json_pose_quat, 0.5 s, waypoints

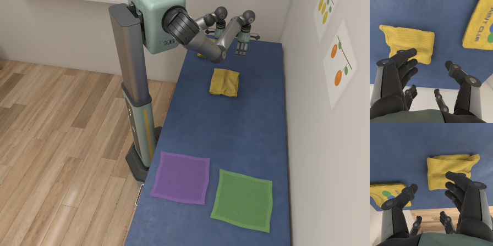R 599 -35 992, -5 2 -100, -62 -78 2, 58, tips 0 -39 145, 23 37 146, 0 37 147, -23 37 147. L 507 54 996, 7 -6 -100, 63 78 0, 58, tips 0 39 145, 23 -38 147, 0 -37 147, -23 -37 147. Base. Camera -447 -1183 2071, 31 56 -77, 88 -48 0
{"right": {"position": [0.599, -0.035, 0.992], "rotation": [0.000, -0.944, 0.329, 0.029], "gripper": 0.058, "thumb": [0.000, -0.039, 0.145], "index": [0.023, 0.037, 0.146], "middle": [0.000, 0.037, 0.147], "ring": [-0.023, 0.037, 0.147]}, "left": {"position": [0.507, 0.054, 0.996], "rotation": [0.043, 0.332, 0.942, -0.018], "gripper": 0.058, "thumb": [0.000, 0.039, 0.145], "index": [0.023, -0.038, 0.147], "middle": [0.000, -0.037, 0.147], "ring": [-0.023, -0.037, 0.147]}, "base": [0.000, 0.000, 0.000]}

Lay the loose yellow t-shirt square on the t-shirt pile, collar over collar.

{"right": {"position": [0.599, -0.034, 0.873], "rotation": [0.001, -0.944, 0.329, 0.028], "gripper": 0.059}, "left": {"position": [0.506, 0.053, 0.876], "thumb": [0.000, 0.038, 0.145], "middle": [0.000, -0.038, 0.147], "ring": [-0.023, -0.038, 0.147]}}
